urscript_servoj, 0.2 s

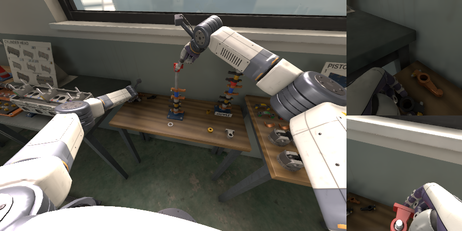R joints 96 6 -76 61 71 -63 68, 701 116 339, 0 50 -87, 100 1 1, 34, tips 16 12 124, 15 77 125, 6 45 62, -10 43 56, -22 42 51. L joints 71 38 -89 47 41 -45 114, 777 449 16, 46 -18 -87, -36 -93 0, 17, tips 15 -24 124, 15 -69 126, 6 -44 74, -10 -40 66, -22 -39 60. Torso joints 590. Base. Head 12 46. Camera 129 17 582, 68 15 -72, 21 -98 0
servoj([1.6826, 0.1024, -1.3286, 1.0719, 1.2322, -1.0938, 1.1852]) # right
rq_move(166) # right
set_thumb([0.016, 0.012, 0.124]) # right
set_index([0.015, 0.077, 0.125]) # right
set_middle([0.006, 0.045, 0.062]) # right
set_ring([-0.010, 0.043, 0.056]) # right
set_little([-0.022, 0.042, 0.051]) # right
servoj([1.2413, 0.6632, -1.5619, 0.8138, 0.7200, -0.7934, 1.9846]) # left
rq_move(209) # left
set_thumb([0.015, -0.024, 0.124]) # left
set_index([0.015, -0.069, 0.126]) # left
set_middle([0.006, -0.044, 0.074]) # left
set_ring([-0.010, -0.040, 0.066]) # left
set_little([-0.022, -0.039, 0.060]) # left
set_torso([0.590])
set_base([0.000, 0.000, 0.0000])
set_head([0.2132, 0.8032])

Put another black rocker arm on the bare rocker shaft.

servoj([1.6057, 0.1235, -1.3543, 1.1240, 1.1675, -1.0428, 1.2249]) # right
rq_move(205) # right
set_thumb([0.016, 0.032, 0.122]) # right
set_index([0.017, 0.056, 0.122]) # right
set_middle([0.007, 0.045, 0.062]) # right
set_little([-0.021, 0.041, 0.051]) # right
servoj([1.2409, 0.6635, -1.5613, 0.8148, 0.7172, -0.7940, 1.9867]) # left
rq_move(254) # left
set_thumb([0.015, -0.028, 0.124]) # left
set_index([0.016, -0.062, 0.126]) # left
set_ring([-0.010, -0.040, 0.065]) # left
set_little([-0.021, -0.039, 0.059]) # left
set_base([0.000, 0.000, -0.0001])
set_head([0.2149, 0.8032])
